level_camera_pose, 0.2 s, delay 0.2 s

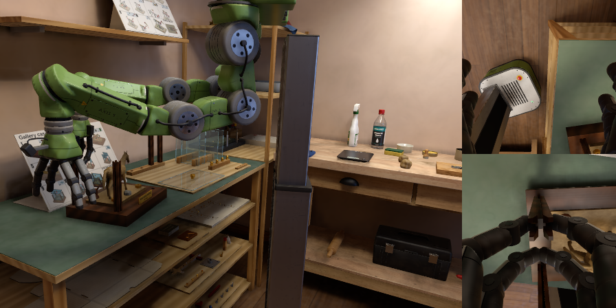R -504 336 1228, -10 99 5, 28 -2 96, 12, tips 18 -12 145, 18 16 146, -18 5 144, -18 -4 144. L -379 310 834, 0 100 0, -88 0 48, 126, tips 18 74 147, 18 -74 147, -18 -74 147, -18 74 147. Base. Camera 1356, 1 23 97, 100 -4 0
R374584557490599505528498596012t500500500i500500500m500500500r500500500 L405578459500600500412500548126t500500500i500500500m500500500r500500500 B500500500

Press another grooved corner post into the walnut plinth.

R374584557490599505528498596014t500499500i500501500m500508500r500492499 L405578458
